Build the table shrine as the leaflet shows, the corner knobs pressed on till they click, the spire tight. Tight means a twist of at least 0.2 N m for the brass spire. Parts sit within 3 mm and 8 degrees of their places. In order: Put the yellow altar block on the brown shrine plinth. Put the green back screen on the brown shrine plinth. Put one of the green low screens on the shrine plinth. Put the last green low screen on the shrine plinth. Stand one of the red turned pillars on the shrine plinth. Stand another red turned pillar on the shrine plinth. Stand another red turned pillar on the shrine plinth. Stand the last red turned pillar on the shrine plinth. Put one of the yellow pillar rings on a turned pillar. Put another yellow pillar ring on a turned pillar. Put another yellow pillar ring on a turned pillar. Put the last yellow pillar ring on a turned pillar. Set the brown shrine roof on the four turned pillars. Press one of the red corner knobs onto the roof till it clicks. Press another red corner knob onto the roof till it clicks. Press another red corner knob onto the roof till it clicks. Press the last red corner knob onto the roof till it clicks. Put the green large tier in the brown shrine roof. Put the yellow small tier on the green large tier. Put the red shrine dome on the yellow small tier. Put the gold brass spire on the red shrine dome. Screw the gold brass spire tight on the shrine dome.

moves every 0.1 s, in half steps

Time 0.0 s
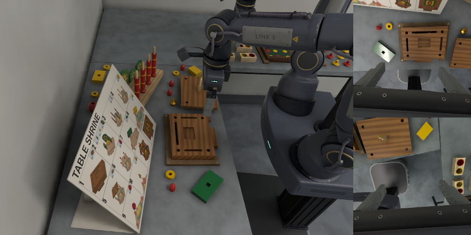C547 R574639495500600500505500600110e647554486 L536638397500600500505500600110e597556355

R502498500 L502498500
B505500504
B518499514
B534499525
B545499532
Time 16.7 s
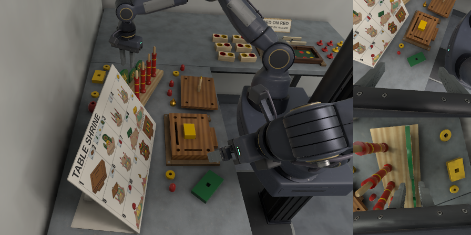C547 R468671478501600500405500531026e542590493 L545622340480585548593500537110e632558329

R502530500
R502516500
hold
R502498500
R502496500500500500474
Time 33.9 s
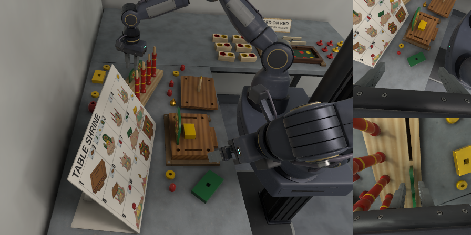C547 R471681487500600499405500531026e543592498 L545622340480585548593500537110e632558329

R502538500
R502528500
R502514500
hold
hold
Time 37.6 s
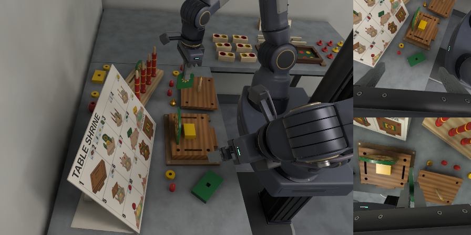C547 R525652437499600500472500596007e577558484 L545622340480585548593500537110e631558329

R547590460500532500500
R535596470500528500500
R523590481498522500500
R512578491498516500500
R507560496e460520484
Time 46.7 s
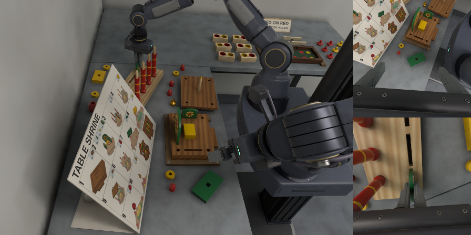C547 R477688503500600500405500531007e547594506 L545622340480585548593500537110e632558329

R502480500
R502462500
R502450500
R502444500
R502432500
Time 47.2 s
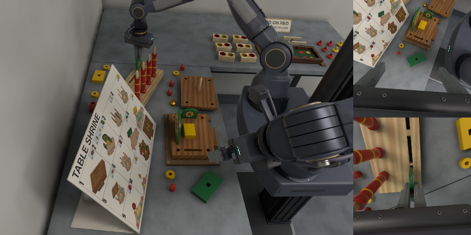C547 R477680503500600500405500531007e549589505 L545622340480585548593500537110e632558329

R502420500
R502406498
R505392493500502500500
R512396479500510500500
R522404461500516500500
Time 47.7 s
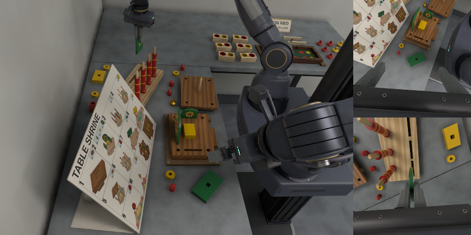C547 R478654502499600500406499534007e555580501 L545622340480585548593500537110e632558329

R532418438500518500500
R541432424500520500500e534458479
R546446415500524498500e534462479
R548454408500526498500e534464477
R550464406500526500500
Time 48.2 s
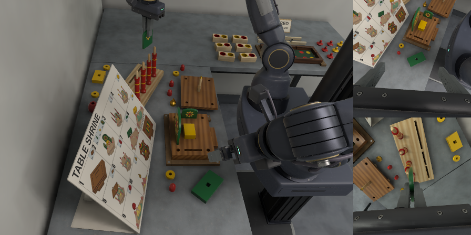C547 R488637481500600500415500552007e565568495 L545622340480585548593500537110e631558329

R550472406500528500500
R553478401500530500500
R553482399500532498500
R553486399498532500500
R553492401498532500500
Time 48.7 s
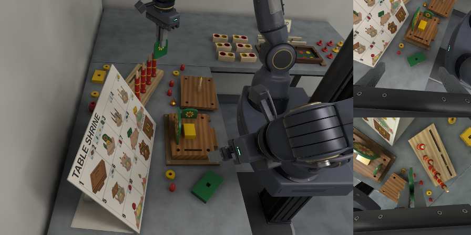C547 R500632458500600501430499571007e572562488 L545622340480585548593500537110e631558329

R553496401500532500500
R553500399500532498500
R553506399498532498500
R553510401498532500500
R553514401500532500500
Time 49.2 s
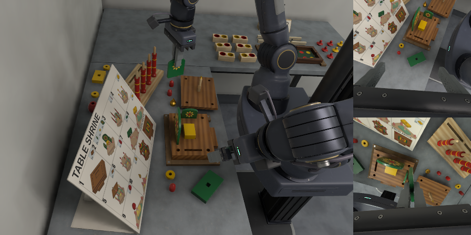C547 R515632429500600500455500590007e572559480 L545622340480585548593500537110e631558329

R553520401500530500500
R550528404498528500500
R548534408498528500500
R547544413498526500500
R545556419500522500500
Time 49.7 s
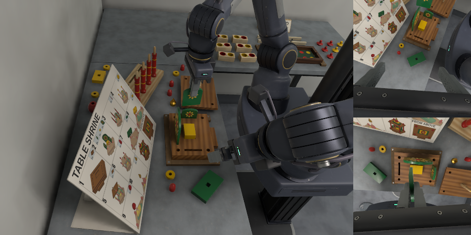C547 R528641403500600500480500598007e567559467 L545622340480585548593500537110e631558329

R537570433500520500500e466516446
R530584447498518500500
R518596470498512500500
R508602490498506500500
R502596502
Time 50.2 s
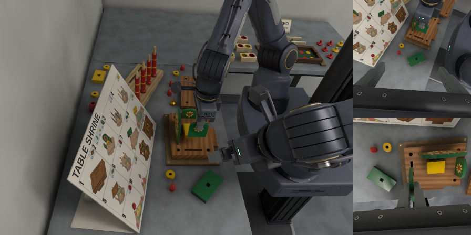C547 R534661391500600501493499600007e558565454 L545622340480585548593500537110e631558329

R502582502
R502560502
R502538502
R503520504
hold
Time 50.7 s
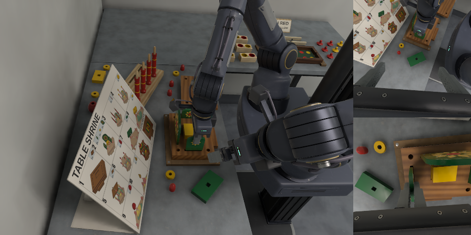C547 R534679391500600500493500600007e553569448 L545622340480585549593500537110e631558329

R500498502
hold
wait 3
R501500504
hold
hold
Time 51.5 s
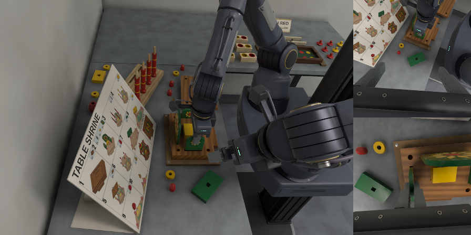C547 R534679392500600500493500600007e553570448 L545622340480585549593500537110e631558329

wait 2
R500502502500502500500
R500506502
R502506502
R502506502
R502506502
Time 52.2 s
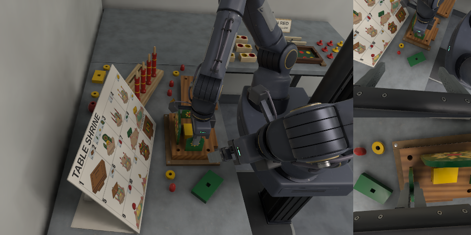C547 R534681392500600500494500600007e552570448 L545622340480585549593500537110e631558329

hold
hold
hold
R500510502
R500522502
R502522502
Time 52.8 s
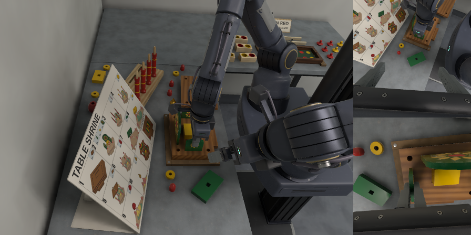C547 R534683392500600500494500600007e551571446 L545622340480585549593500537110e631558329

R502516502
hold
hold
hold
R502500502500500500515
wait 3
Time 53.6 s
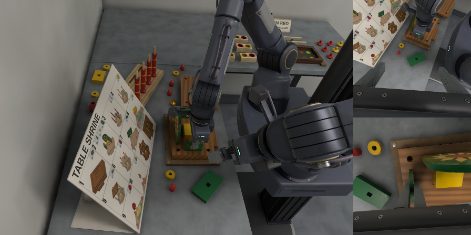C547 R534686392500600500494500600012e551572445 L545622340480585549593500537110e631558329

hold
hold
R500488502500500500517
R500472502
R497450507e512484530
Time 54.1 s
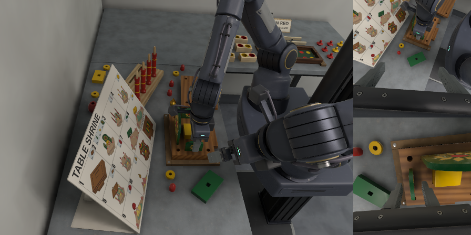C547 R534684392500600500494500600039e552571446 L545622340480585549593500537110e631558329

R491430514
R477418529
R466418544
R454426556
R446434564
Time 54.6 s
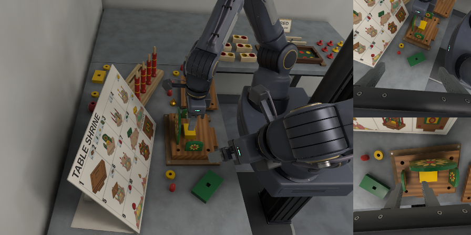C547 R527664400500600500494500600039e558565460 L545622340480585549593500537110e631558329

R441444571
R440452574
R434458577
R434464577
R434470577
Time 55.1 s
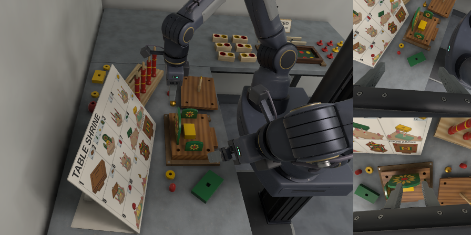C547 R509651419500600500494500600039e560564472 L545622340480585549593500537110e631558329

R435474579
R433478581
R433482581
R431488582
R431492580e472528522
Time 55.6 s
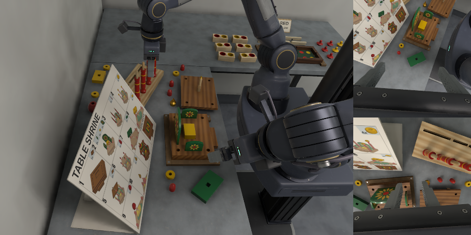C547 R493646438500600500494500600039e557568478 L545622340480585549593500537110e631558329

R441500569
R454508556
R469514539
R486520519
R497518505
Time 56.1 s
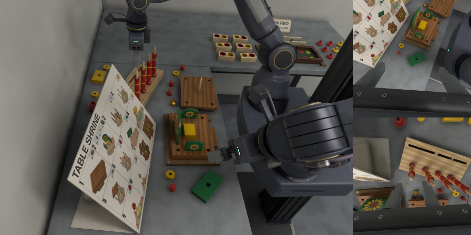C547 R480649453500600500494500600039e551573481 L545622340480585548593500537110e632558329

R502510502
hold
hold
hold
R502514500
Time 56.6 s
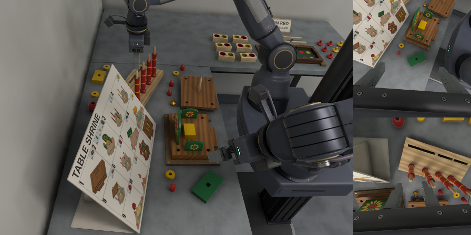C547 R480650453500600500494500600039e551574481 L545622340480585548593500537110e632558329

R502530498
R500544498
R502552500
R502556500
R502552500
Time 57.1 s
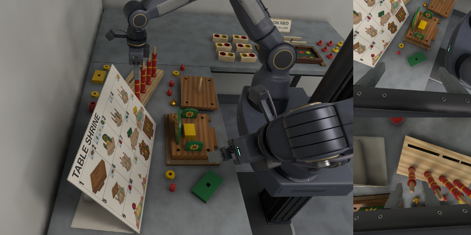C547 R480663452500600500494500600039e547577481 L545622340480585548593500537110e632558329

R502542500
R502532502
R502518502
hold
hold
R502498502500500500461
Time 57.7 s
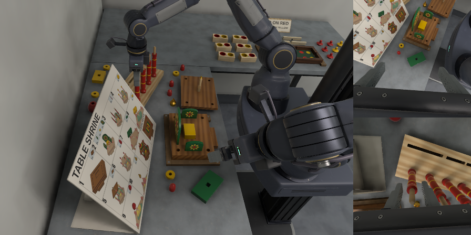C547 R480669453500600500494500600039e545579481 L545622340480585548593500537110e632558329

hold
hold
hold
hold
hold
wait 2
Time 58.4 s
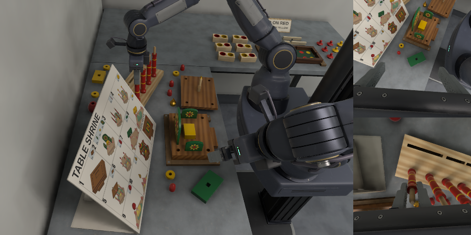C547 R480669453500600500494500600019e545579481 L545622340480585548593500537110e632558329

R502480500
R502462500
R502450500
R504448499
R516452490
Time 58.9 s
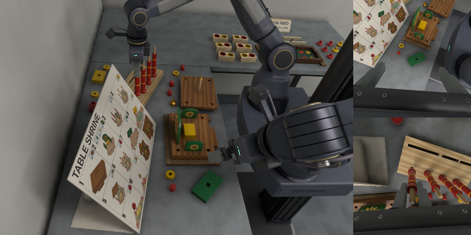C547 R480660453500600500494500600019e548576481 L545622340480585548593500537110e632558329

R533460481
R561470467
R580478455
R593486446e547464502
R597494443
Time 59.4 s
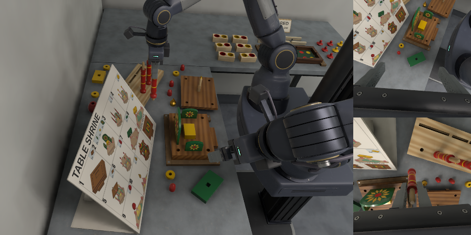C547 R496653443500600500494500600019e559567481 L545622340480585548593500537110e632558329

R595502446
R591508448
R577518458
R557526470
R531532483
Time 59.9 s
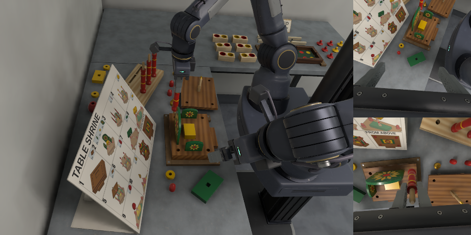C547 R518658430500600501494499600019e566562479 L545622340480585548593500537110e631558329

R513530493
R502518502
R500506502
hold
R502498502
hold
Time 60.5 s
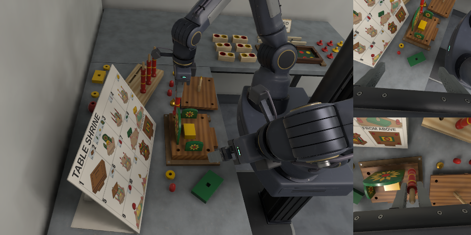C547 R518661430500600500494500600019e565562478 L545622340480585548593500537110e631558329

R500500502
R500502502
R500506502
R500508502
R500510502
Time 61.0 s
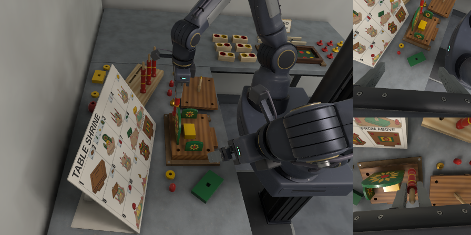C547 R518663430500600500494500600019e564563478 L545622340480585548593500537110e631558329

R502512502
R502514502
R502516500
R502514500
R502508500
